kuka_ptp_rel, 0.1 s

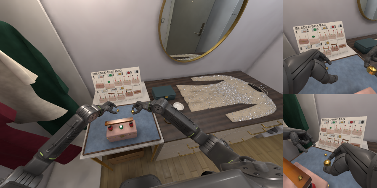R joints 22 30 -37 107 50 -51 44, 498 -25 1018, -12 69 -71, 99 17 0, 9, tips 13 24 104, 13 52 105, 6 38 54, -8 36 48, -18 35 44. L joints 27 38 -40 111 35 -56 65, 529 90 1022, 4 -58 -82, -100 -8 0, 22, tips 12 -15 105, 13 -64 106, 5 -36 62, -8 -34 55, -18 -33 50. Torso joints 866. Base. Camera 135 -14 1539, 70 -12 -71, -17 -98 0

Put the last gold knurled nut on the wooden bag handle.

R: PTP_REL {A1 -0.72, A2 0.07, A3 0.12, A4 4.25, A5 -2.13, A6 -2.52, A7 3.23}
R: GRIP(0.0)
L: PTP_REL {A1 0.20, A2 -1.30, A3 -0.35, A4 -5.72, A5 2.00, A6 5.08, A7 -2.52}
L: GRIP(22.2)
